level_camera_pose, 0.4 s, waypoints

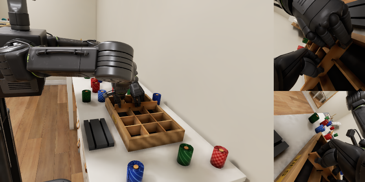R -53 408 820, 22 96 15, -38 -6 92, 0, tips 13 34 104, 20 46 106, 5 46 105, -8 35 48, -18 34 44. L 37 412 855, 23 96 14, -35 -5 94, 0, tips 12 -33 104, 20 -45 105, 5 -45 105, -9 -36 47, -18 -35 43. Base. Camera 488, 3 36 93, 100 -9 0
R487602455522596515462494592000t500500500i500500500m500500500r500500500l500500500 L509603464523596514465495594000t500500500i500500500m500500500r500500500l500500500 B500500500

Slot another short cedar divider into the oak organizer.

R487603454522596515462494592000t506538473i494477488m498481488 L509604463522596514466494594001t504463475i496520489m499522485
